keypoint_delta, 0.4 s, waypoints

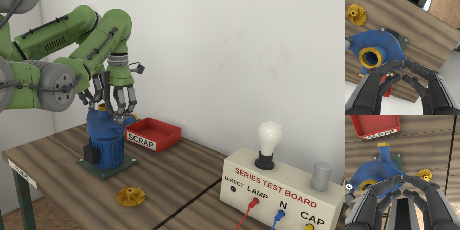R -147 364 867, 0 100 0, 69 0 -72, 3, tips 19 -9 145, 18 10 145, -18 8 144, -18 -11 145. L -255 363 962, 0 100 0, -95 0 32, 4, tips 18 12 146, 18 -8 145, -18 -11 146, -18 8 145. Base. Camera 576, 1 39 92, 100 -4 0

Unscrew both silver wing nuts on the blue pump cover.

R500498500520500511480500490t500497502i500502501m500504501r500498501 L500499500512500520486500481t500501500i500496501m500499500r500504501 B500500500
